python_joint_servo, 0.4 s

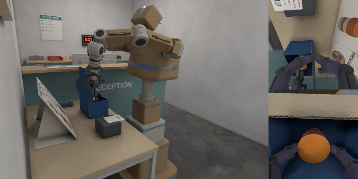R joints 95 -8 -121 59 -64 19 73, 445 -75 97, -1 0 -100, 4 100 0, 59, tips 0 -37 146, 0 38 147. L joints 108 2 -127 45 -59 50 -39, 530 129 237, -2 -29 -96, 100 -4 0, 3, tips 0 11 143, 0 -9 143. Torso joints 555. Base. Camera 872 1028 494, -56 -79 -26, -82 57 4
right.servo_j([1.650, -0.138, -2.114, 1.033, -1.119, 0.335, 1.267])
right.gripper.move(0.059)
right.move_thumb(0.000, -0.037, 0.146)
right.move_index(0.000, 0.038, 0.147)
left.servo_j([1.882, 0.040, -2.221, 0.784, -1.032, 0.868, -0.680])
left.gripper.move(0.003)
left.move_thumb(0.000, 0.011, 0.143)
left.move_index(0.000, -0.009, 0.143)
torso.move(0.555)
base.move(0.000, 0.000, 0.000)

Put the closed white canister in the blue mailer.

right.servo_j([1.628, -0.142, -2.124, 1.016, -1.104, 0.322, 1.260])
right.gripper.move(0.044)
right.move_thumb(0.000, -0.018, 0.142)
right.move_index(0.000, 0.010, 0.140)
left.servo_j([1.882, 0.039, -2.222, 0.783, -1.032, 0.869, -0.680])
left.gripper.move(0.018)
left.move_thumb(0.000, 0.018, 0.147)
left.move_index(0.000, -0.017, 0.147)
